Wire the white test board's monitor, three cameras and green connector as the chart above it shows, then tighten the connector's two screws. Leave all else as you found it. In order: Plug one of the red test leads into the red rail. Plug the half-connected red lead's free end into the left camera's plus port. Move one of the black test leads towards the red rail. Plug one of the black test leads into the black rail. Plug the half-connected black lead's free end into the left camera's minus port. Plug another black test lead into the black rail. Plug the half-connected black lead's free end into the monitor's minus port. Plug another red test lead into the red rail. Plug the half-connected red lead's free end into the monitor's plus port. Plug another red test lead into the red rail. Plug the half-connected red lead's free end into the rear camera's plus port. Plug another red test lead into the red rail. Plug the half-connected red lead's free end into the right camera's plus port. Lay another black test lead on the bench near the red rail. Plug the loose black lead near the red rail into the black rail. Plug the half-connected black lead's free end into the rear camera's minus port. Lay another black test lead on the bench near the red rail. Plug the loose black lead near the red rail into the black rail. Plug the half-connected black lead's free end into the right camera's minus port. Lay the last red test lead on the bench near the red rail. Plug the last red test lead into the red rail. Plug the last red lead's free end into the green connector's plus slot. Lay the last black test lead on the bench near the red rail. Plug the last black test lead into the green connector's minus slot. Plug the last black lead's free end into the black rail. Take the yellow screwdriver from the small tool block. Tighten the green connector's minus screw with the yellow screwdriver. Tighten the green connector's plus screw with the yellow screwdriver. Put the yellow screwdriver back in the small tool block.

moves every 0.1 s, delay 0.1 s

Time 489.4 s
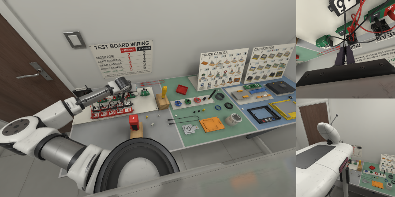C552 R471642381504580560400500506008e413580276 E489552

R501514499e501508501
R500505500e500503500
Re500501500
R500501500
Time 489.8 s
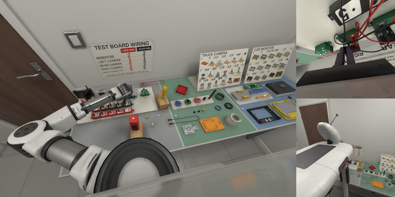C552 R471649380503579561400500506008e413585276 E489552

hold
R501505501
R501509502
R501508502
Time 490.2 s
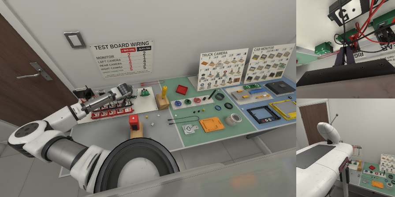C552 R471650381503579561400500506008e413586276 E489552

R500505500
R500504500
R500504500
R500504500e500499501
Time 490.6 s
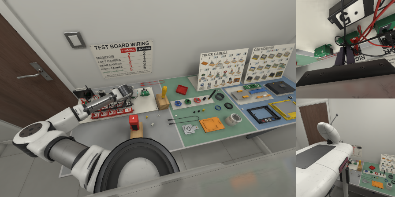C552 R471652381503579561400500506008e414588277 E489552

hold
hold
hold
R500504500
R499506500
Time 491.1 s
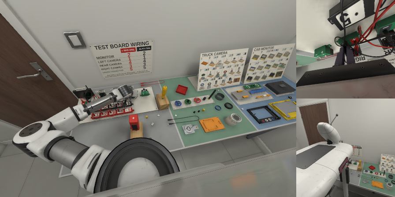C552 R471653381503579561400500506008e414587277 E489552

R499507500
R499508500
R499509500
R499510500
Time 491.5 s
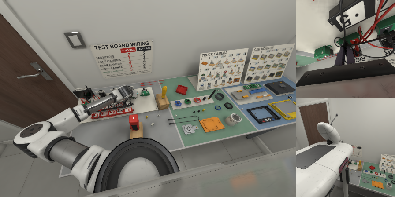C552 R471653381504578562400500506008e414588277 E489552

R499511500
R499511500
hold
hold
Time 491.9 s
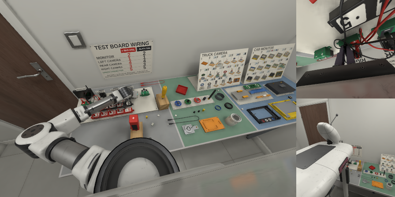C552 R471654381504578562400500506008e414589276 E489552

R499503500
R499499500
hold
hold
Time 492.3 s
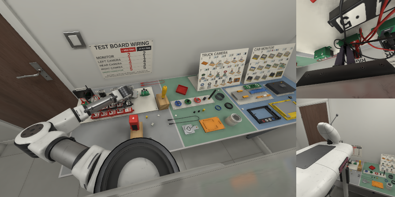C552 R471654381504579561400500506008e414588276 E489552

R499499500500500500511
R499500500
hold
hold
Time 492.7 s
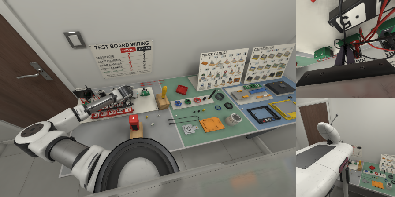C552 R471654381504579561400500506011e414588277 E489552

hold
hold
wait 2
R500491494
R499479487e495484489
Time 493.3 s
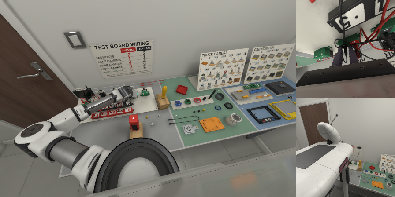C552 R471654381504579561400500506019e414588276 E489552

R499465485e493475485
R500456486500499500507e495469488
R504452493
R510453504499499500500
